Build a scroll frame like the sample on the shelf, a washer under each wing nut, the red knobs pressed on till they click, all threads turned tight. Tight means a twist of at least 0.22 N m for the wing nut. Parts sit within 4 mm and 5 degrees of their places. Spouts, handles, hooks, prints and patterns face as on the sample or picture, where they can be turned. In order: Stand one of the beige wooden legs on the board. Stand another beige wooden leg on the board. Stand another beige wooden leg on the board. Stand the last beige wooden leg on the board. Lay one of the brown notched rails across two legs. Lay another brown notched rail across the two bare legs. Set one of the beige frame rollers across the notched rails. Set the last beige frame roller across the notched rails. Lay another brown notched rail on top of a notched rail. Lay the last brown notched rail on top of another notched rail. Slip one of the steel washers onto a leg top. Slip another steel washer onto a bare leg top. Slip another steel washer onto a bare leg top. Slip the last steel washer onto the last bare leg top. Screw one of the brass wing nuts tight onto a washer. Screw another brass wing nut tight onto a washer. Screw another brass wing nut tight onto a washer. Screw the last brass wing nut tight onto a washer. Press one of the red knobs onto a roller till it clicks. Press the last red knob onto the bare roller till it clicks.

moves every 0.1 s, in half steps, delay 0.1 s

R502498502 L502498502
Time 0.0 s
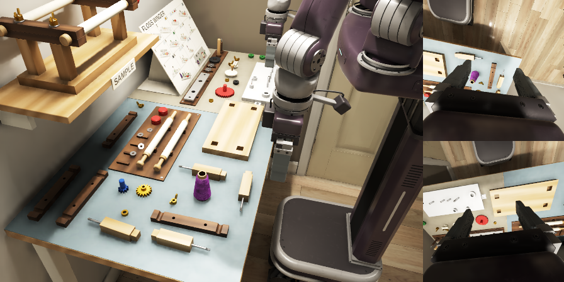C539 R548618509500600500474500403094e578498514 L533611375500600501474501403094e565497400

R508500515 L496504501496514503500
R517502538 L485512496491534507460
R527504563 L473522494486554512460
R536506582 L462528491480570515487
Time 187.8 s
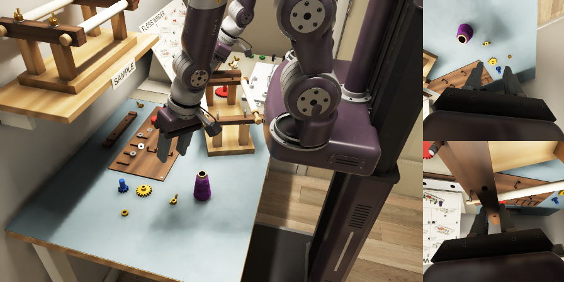C539 R493630505451587495510500400027e543515497 L475628398477597502425483436045e513507395

R535500547
R530502538
R520504525
R512504512
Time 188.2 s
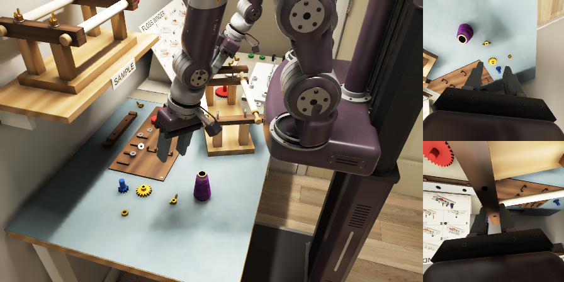C539 R499630514450586495511500401027e545514504 L475628399477597501425483436045e513507395

R505500505
hold
hold
hold
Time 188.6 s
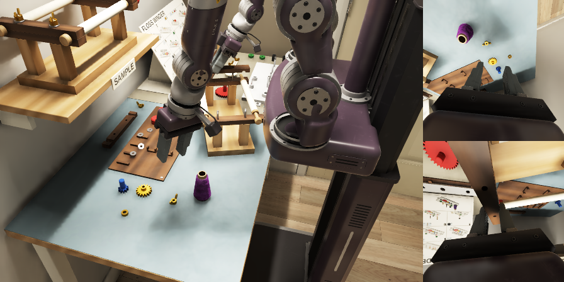C539 R500631516450586495511501401027e545515505 L475628399477597501425483436045e513507395

hold
hold
R500498500
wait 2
R502498500
hold
R502500500
hold
R502502500
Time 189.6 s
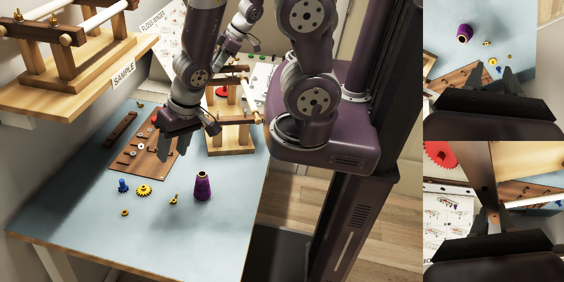C539 R500631516450586495511501401027e545515505 L475628399477597501425483436045e513507395

R502502500
R502502500
R502502498
R504504497
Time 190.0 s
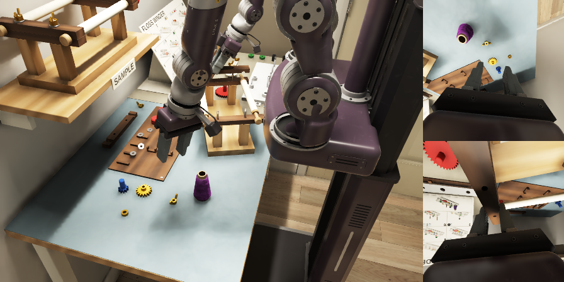C539 R500631516450586495511501401027e545515506 L475628399477597501425483436045e513507395

R506506497
R505506495
R505502495
R504500497
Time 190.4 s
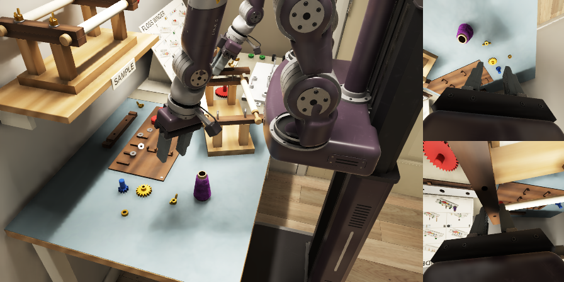C539 R501633516450586495511501401027e545516506 L475628399477597501425483436045e513507395

R502500500
R500504502
R500506502
R500508500
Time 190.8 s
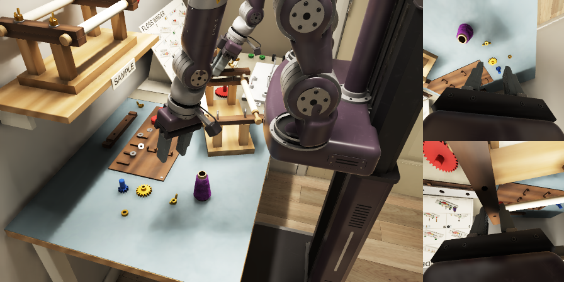C539 R501633516450586495511501401027e544517506 L475628398477597501425483436045e513507395

R502508498
R502506498
R502502500
hold
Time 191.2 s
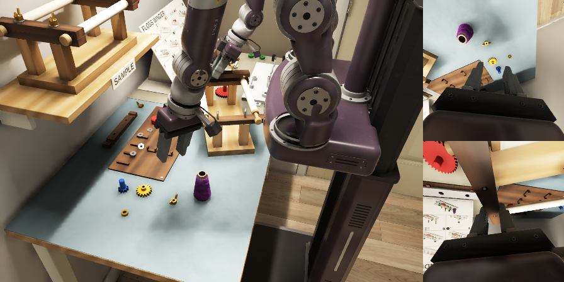C539 R501635516450586495511501401027e543519507 L475628399477597501425483436045e513507395

hold
hold
R500506500
R500514500
R500514500
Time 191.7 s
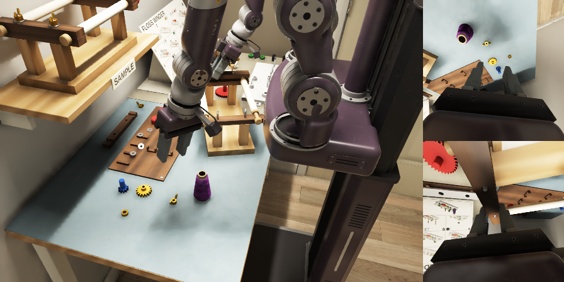C539 R501637516450586495511501401027e543519507 L475628398477597501425483436045e513507395

R500508500
R502504500
R502502500500500500511
hold
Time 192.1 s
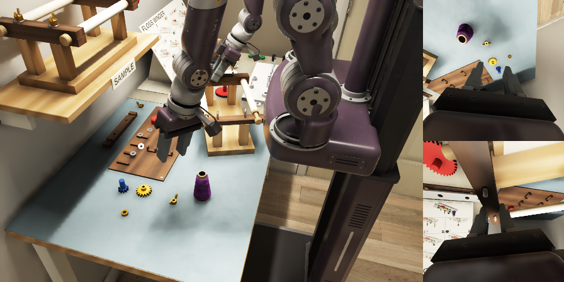C539 R501639516450587495511501401027e542521508 L475628399477597501425483436045e513507395

R500500500
hold
R502496500
R508478499
R512458500
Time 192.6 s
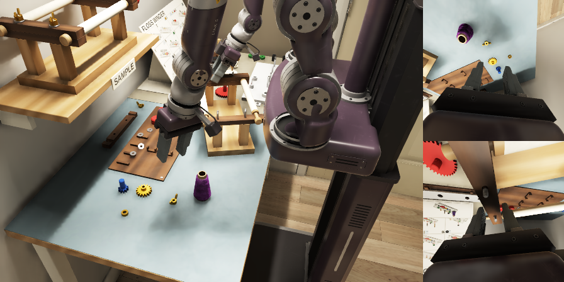C539 R501638516450587495511501401038e542522509 L475628399477597501425483436045e513507395

R516448500
R516450500
R510468501
hold
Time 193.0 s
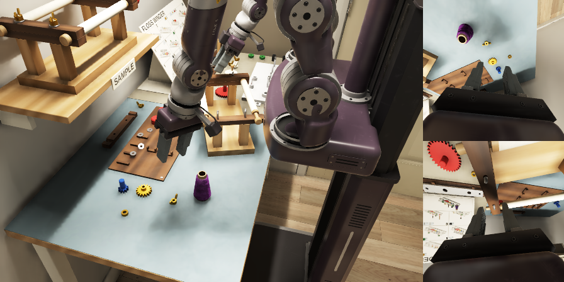C539 R503628516450586495511501401038e547513505 L475628398477597501425483436045e513507395

hold
hold
R475504494498490502500
R446508490497480505520
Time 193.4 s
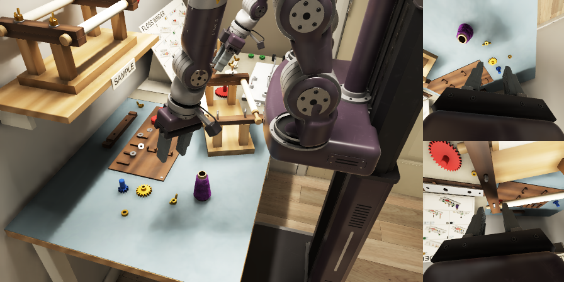C539 R503628516450586495511500401038e548512505 L475628399477597501425483436045e513507395

R419510487495472507500
R405510487495466509500 L500500500
R398518482495464509500
R398524476493464509500
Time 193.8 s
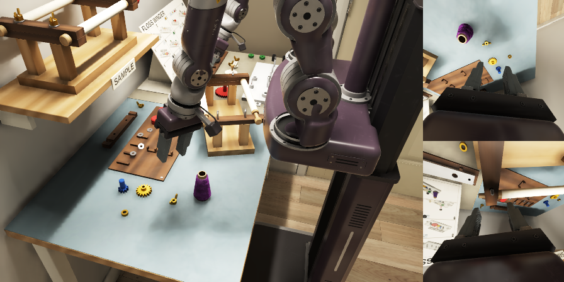C539 R485631514449584481532498405058e537517509 L474628399476597501425483436045e513507395

R399530472493466509500
R401534470495466511500
R402538468495468511500
R404538465495470509500
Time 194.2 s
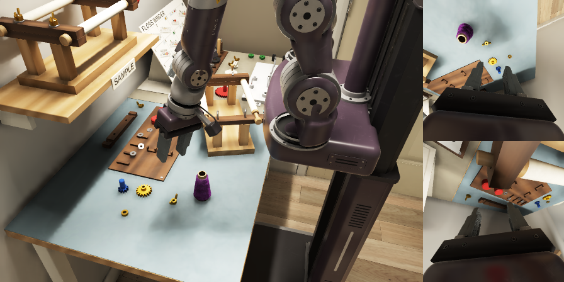C539 R464638508451580465555497417058e521528513 L474628399476597501425483436045e513507395

R404540463495472509500
R406540463495474509500
R406540461495474509500
R407540461495474509500
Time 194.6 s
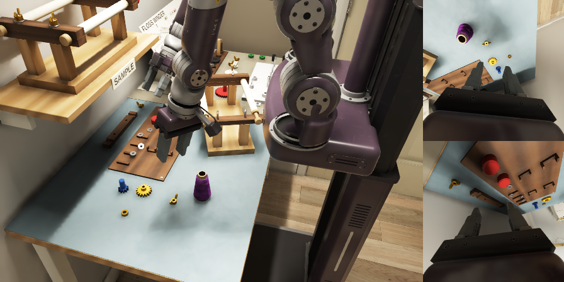C539 R444647501456576453571497430058e507544512 L474628399476597501425483436045e513507395

R411542458495472509500
R419542457495474509500
R441540458497476508500
R467534464497482507500
